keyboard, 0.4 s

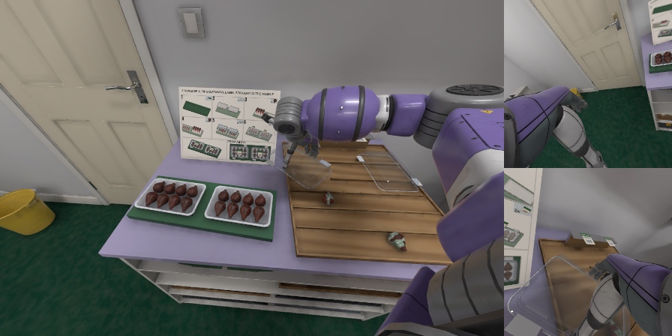R 162 387 471, 0 100 0, 78 0 62, 96, tips 15 -16 120, 21 108 123, 4 108 124, -12 107 121. L -531 169 -141, 0 100 0, 57 0 -82, 96, tips 15 12 123, 21 -106 124, 4 -106 125, -13 -107 122. Base. Head -34 42. Camera 1282, 0 68 74, 100 0 0

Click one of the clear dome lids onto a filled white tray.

R> a96 r1 s21 q14 x2
